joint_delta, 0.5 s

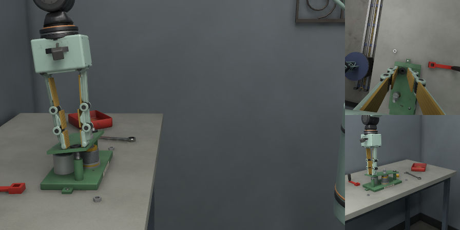R joints 47 48 84 9 54 -88, 650 -599 127, 2 15 -99, 58 -81 -11, 36. Torso joints 149. Base. Camera 1315 198 440, -78 -58 -25, -60 80 0

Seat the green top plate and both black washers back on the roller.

R503490494498514500549 B500500500
